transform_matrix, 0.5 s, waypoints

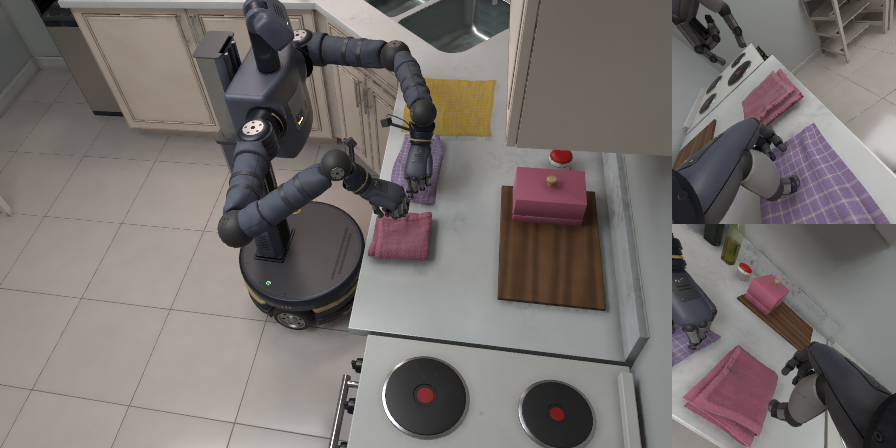R 493 -418 1056, 8 1 -100, 99 12 8, 26, tips 15 18 124, 15 75 125, 6 44 75, -10 40 66, -22 39 60. L 510 -210 925, 0 -1 -100, -1 100 -1, 25, tips 15 -19 125, 15 -74 126, 7 -44 75, -10 -40 66, -21 -39 59. Base. Camera 710 -1360 2196, -24 60 -77, 96 24 -11
right matrix: -0.121 0.989 0.080 0.493 0.993 0.120 0.014 -0.418 0.004 0.081 -0.997 1.056; gripper: 0.026; thumb: 0.015 0.018 0.124; index: 0.015 0.075 0.125; middle: 0.006 0.044 0.075; ring: -0.010 0.040 0.066; little: -0.022 0.039 0.060
left matrix: -1.000 -0.013 0.000 0.510 -0.013 1.000 -0.007 -0.210 0.000 -0.007 -1.000 0.925; gripper: 0.025; thumb: 0.015 -0.019 0.125; index: 0.015 -0.074 0.126; middle: 0.007 -0.044 0.075; ring: -0.010 -0.040 0.066; little: -0.021 -0.039 0.059
base: 0.000 0.000 0.000

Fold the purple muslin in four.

right matrix: -0.121 0.989 0.080 0.493 0.993 0.120 0.015 -0.419 0.005 0.081 -0.997 1.056; middle: 0.005 0.044 0.074
left matrix: -1.000 -0.012 -0.003 0.510 -0.012 1.000 0.002 -0.209 0.003 0.002 -1.000 0.921; gripper: 0.011; thumb: 0.015 -0.028 0.125; index: 0.016 -0.064 0.126
